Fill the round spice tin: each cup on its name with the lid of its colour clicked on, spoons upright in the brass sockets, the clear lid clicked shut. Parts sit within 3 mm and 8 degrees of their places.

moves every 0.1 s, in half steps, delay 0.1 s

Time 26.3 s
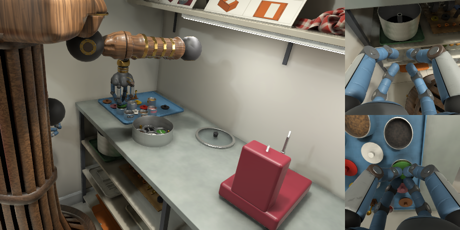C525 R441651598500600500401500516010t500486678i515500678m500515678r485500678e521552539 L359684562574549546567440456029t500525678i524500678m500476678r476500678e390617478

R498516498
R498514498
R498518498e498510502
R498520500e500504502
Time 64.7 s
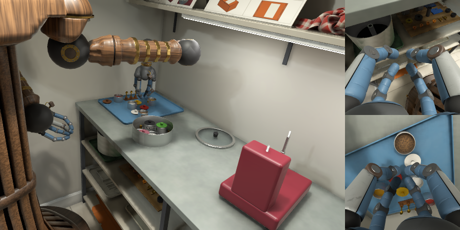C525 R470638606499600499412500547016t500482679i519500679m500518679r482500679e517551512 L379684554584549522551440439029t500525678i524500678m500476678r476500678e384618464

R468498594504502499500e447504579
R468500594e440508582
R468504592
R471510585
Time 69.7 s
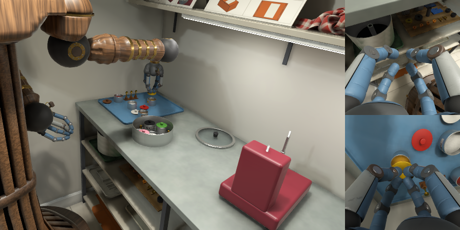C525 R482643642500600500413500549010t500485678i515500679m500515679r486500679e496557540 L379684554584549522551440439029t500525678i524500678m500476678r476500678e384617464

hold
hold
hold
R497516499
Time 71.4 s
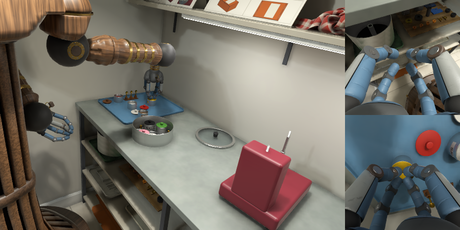C525 R483653642500600500413500549009t500485678i515500678m500515678r486500678e494563541 L379684554584549522551440439029t500525678i524500678m500476678r476500678e384617464

R497444499
R499420496e509460494
R499422486e515458488
R497436471e522464480
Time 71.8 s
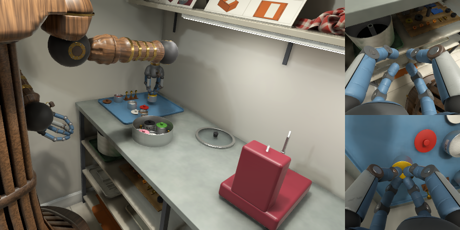C525 R483643642501600500413500549010t500485678i515500678m500515678r486500679e496558539 L379684554584549522551440439029t500525678i524500678m500476678r476500678e384616464

R503454447e538476461
R507466426e552486441
R510480410499498503500e559488425 Le501500502
R510490399e557488421
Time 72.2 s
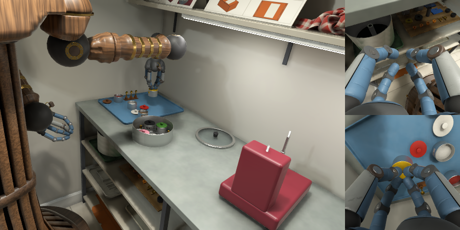C525 R484633631501600501413501549010t500485678i515500678m500515678r486500679e506551529 L379684554584549522551440439029t500525678i524500678m500476678r476500678e384617464

R508496396
R508498396498498501500
R509496398e542494417
R509498398e537496414
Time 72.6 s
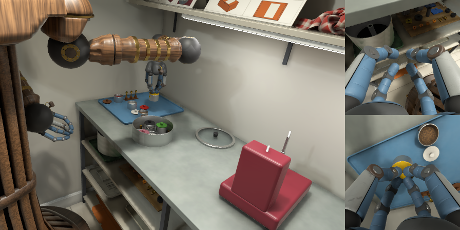C525 R486631609501600501412500548010t500485678i515500678m500515678r486500679e518549510 L379683554584549522551440439029t500525678i524500678m500476678r476500678e384618464

R509498398498498501500e534498411
R508500396e529502411
R508500396498498501500e524496409
R509500398e520496408
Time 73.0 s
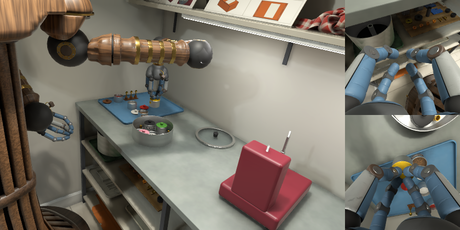C525 R489631586501600501411500547010t500485678i515500678m500515678r486500679e526547489 L379684554584549522551440439029t500525678i524500678m500476678r476500678e384617464

R511498397e516498403
R510498395498498501500e510498401
R508500396e506492401
R509498398e501494399
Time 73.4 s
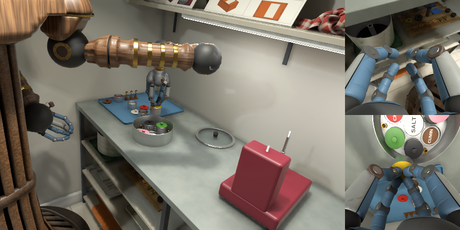C525 R491631563501600501411500545010t500485678i515500678m500515678r486500679e530546467 L379684554584549522551440439029t500525678i524500678m500476678r476500678e384618464

R509498398498498501500e494492399
R510500399e489494397
R508500406e485492403
R506504416
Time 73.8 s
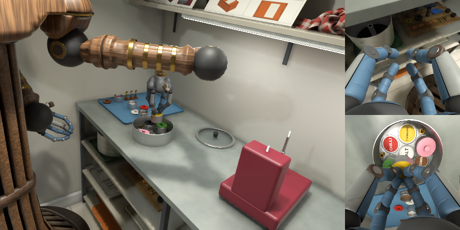C525 R494631540500600501410500544010t500485678i515500678m500515678r486500679e529544443 L379683554584549522551440439029t500525678i524500678m500476678r476500678e384617465

R504508440
R502510462
R500506483
R499500496498500501500
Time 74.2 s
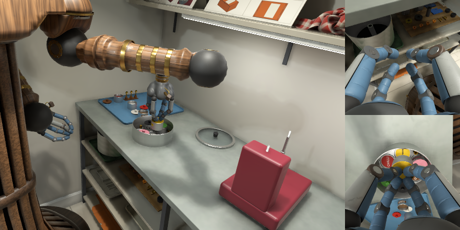C525 R496633526500600501410500544010t500485678i515500678m500515678r486500679e525544428 L379684554584549522551440439029t500525678i524500678m500476678r476500678e384617465

hold
hold
R497512499 Le503506497
R499530498
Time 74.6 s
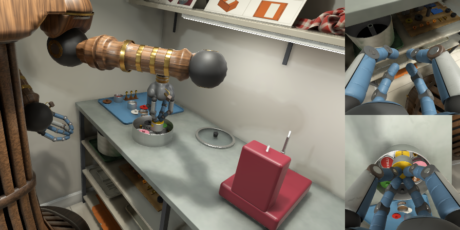C525 R496634526500600500410500544010t500485678i515500678m500515678r486500679e525544428 L379684554584549522551440439029t500525678i524500678m500476678r476500678e384617465

R500546500
R500556500499500498500
R497554499
R496540500
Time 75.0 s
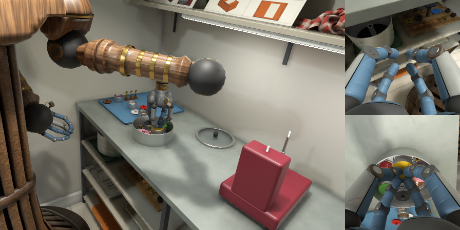C525 R496644525500600500410500544010t500485678i515500678m500515678r486500679e526552429 L379683554584549522551440439029t500525678i524500678m500476678r476500678e384618464

R496526500
R497518499
R497512499
R497510499
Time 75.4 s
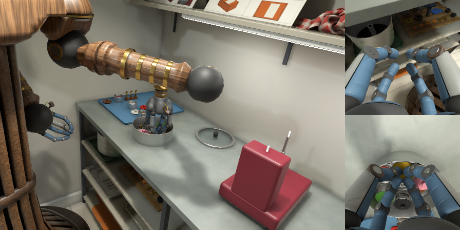C525 R496651525500600500410500544010t500485678i515500678m500515678r486500679e526556429 L379684554584549522551440439029t500525678i524500678m500476678r476500678e384618464

R497506499
hold
hold
R497498499
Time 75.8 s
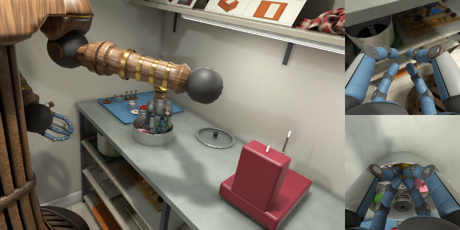C525 R496653526500600499410500544010t500485678i515500678m499515678r486500679e526558430 L379684554584549522551440439029t500525678i524500678m500476678r476500678e384618464

hold
hold
hold
R497498499
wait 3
Rt500508495i488499493m501488493r513500493
Rt500502499i496500498m500496498r504500498
Rt500499500i501500500m500501500r499500500
R499500496t500499500i501500500m500501500r499500500
Rt500498500i502500500m500502500r498500500
R497500499
Ri503499500
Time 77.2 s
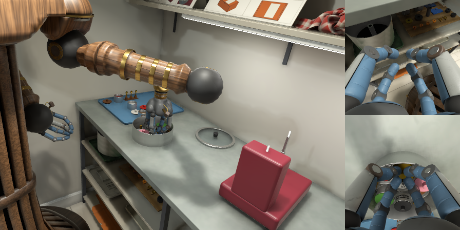C525 R496653526500600500410500544014t500483679i516501678m499517679r484500679e526557430 L379684554584549522551440439029t500525678i524500678m500476678r476500678e384618464

hold
Rm501501500r499500500
Ri504499501r499500499
R497494497
R497478497i505499502
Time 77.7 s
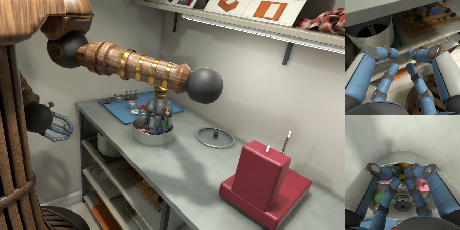C525 R496653526500600499410500544015t500482679i516501677m500518678r482500678e526557430 L379684554584549522551440439029t500525678i524500678m500476678r476500678e384618464

R497462499r500500501
R496450506i500500501r499500501
R493446520i498500500
R486456546500498500500t500499500
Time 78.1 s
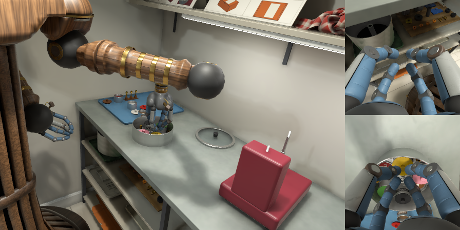C525 R496644526501600500410501544016t500482679i520500679m500518679r482500679e526553429 L379684554584549522551440439029t500525678i524500678m500476678r476500678e384618464

R480470570m500501500
R476484587e518498594
R474492596500498500500e513502609
R473496599e508510607
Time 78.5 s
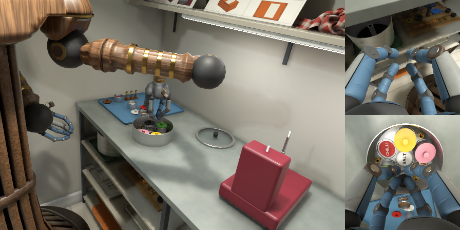C525 R492638543500600499410501543017t500481679i518500679m500519679r481500679e529551445 L379684554584549522551440439029t500525678i524500678m500476678r476500678e384618464

R474498596e501510605
R474498596502498499500e496506603
R474498598
R474496598502498499500
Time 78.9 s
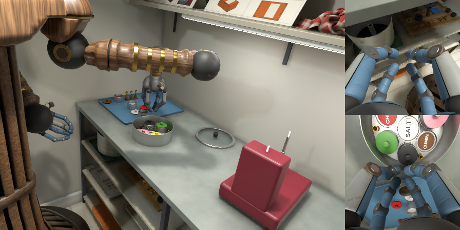C525 R486638565500600499409501542018t500481679i518500679m500519679r481500679e529552470 L379684554584549522551440439029t500525678i524500678m500476678r476500678e384618464

R472498597502498499500
R472498597502498499500e475508594
R474498598502498499500e471504591
R474500598502498499500e467502590
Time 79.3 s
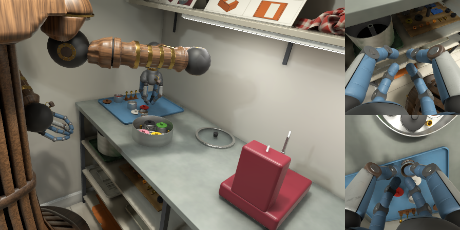C525 R481638588500600499409500541018t500481679i518500679m500519679r481500679e525554493 L379683554584549522551440439029t500525678i524500678m500476678r476500678e384617464

R474502596502498499500
R476498598
R475502596
R476510587504498499500e454512574
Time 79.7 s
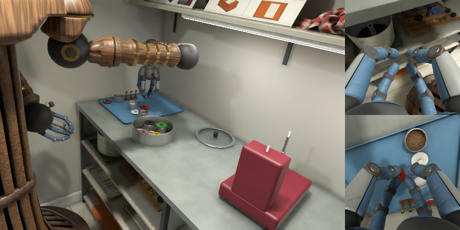C525 R476639610499600498408500540018t500481679i518500679m500519679r481500679e516555513 L379684554584549522551440439029t500525678i524500678m500476678r476500678e384618464

R481520572e458512562
R487526544e471516540
R495524519e486514519
R500514504e496508506
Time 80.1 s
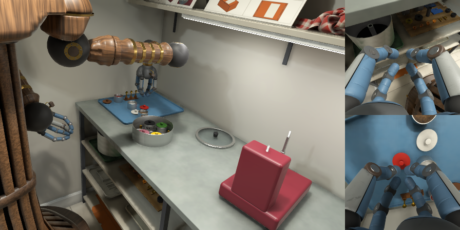C525 R472644624500600499408500539018t500481679i518500679m500519679r481500679e507558527 L379684554584549522551440439029t500525678i524500678m500476678r476500678e384617464

Re500504500
hold
hold
R497512499t500498500i502500500m500502500r498500500
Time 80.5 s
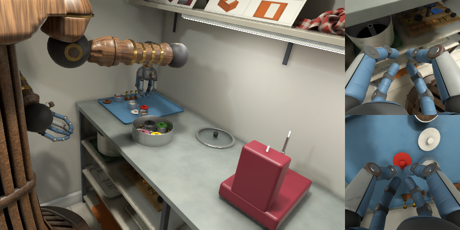C525 R472645624500600500408500539018t500481679i518500679m500519679r481500679e507559527 L379684554584549522551440439029t500525678i524500678m500476678r476500678e384617464

R497526499
R499540498i502500500
R500550500
R497550499
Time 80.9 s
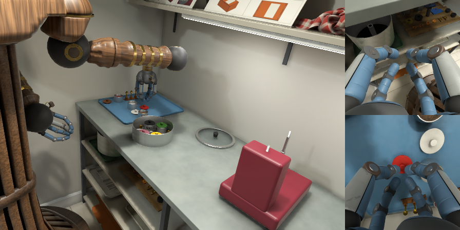C525 R472652624500600500408500539021t500479679i520500679m500520679r480500679e506562528 L379684554584549522551440439029t500525678i524500678m500476678r476500678e384618464

R497542499
R497530499e493514505
R497516499
R497506499
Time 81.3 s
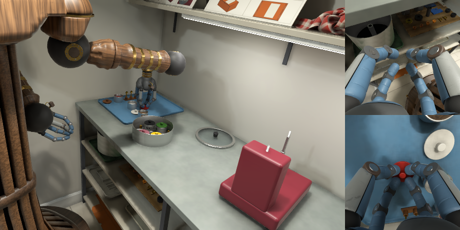C525 R472661624500600500408500539021t500479679i520500679m500521679r479500679e505568528 L379684554584549522551440439029t500525678i524500678m500476678r476500678e384617464

hold
hold
Rt500503500i497500500m500498500r503500500
Rt500505500i495500500m500496500r505500500
Rt500505500i495500500m500495500r505500500
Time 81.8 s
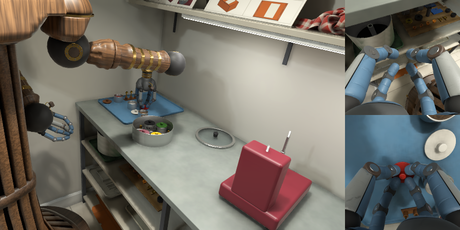C525 R472661624500600500408500539019t500481679i519500679m500520679r481500679e505568528 L379684554584549522551440439029t500525678i524500678m500476678r476500678e384617464

Rt500505500i494500500m500495500r506500500
Rt500505500i497500500m500498500r501500500
Rt500503498i495500497m500496497r505500497
Rt500506495i489500493m500489493r512500493
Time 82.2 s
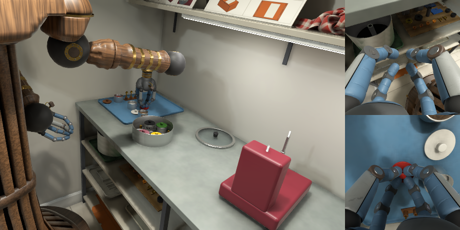C525 R472661624500600500408500539012t500485680i516500680m500517680r484500680e505568528 L379684554584549522551440439029t500525678i524500678m500476678r476500678e384617464

Rt500510493i483500489m500482490r518500489
Rt500511493i482500489m500482490r518500489
hold
Rm500484491
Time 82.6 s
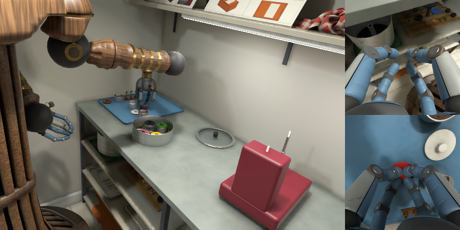C525 R472662624500600500408500539010t500486678i515500678m500515678r485500679e505568528 L379684554584549522551440439029t500525678i524500678m500476678r476500678e384617464

hold
R497496499
R497482499
R497462499
R497444499
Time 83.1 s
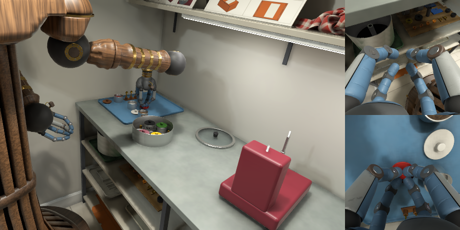C525 R472659624500600500408500539010t500486678i515500678m500515678r485500678e505567528 L379684554584549522551440439029t500525678i524500678m500476678r476500678e384617464

R494434500e503466503
R484438504e496468512
R468448511e488474520
R443464520e473484536
